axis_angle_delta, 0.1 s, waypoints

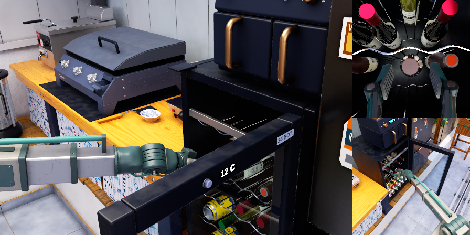R 849 -162 342, 86 10 -50, -12 99 0, 56. Base. Camera 276 -1023 981, 44 80 -41, 87 -49 -5

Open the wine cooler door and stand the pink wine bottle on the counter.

position: 2.4 0.2 -0.4
base: 0.0 0.0 0.0
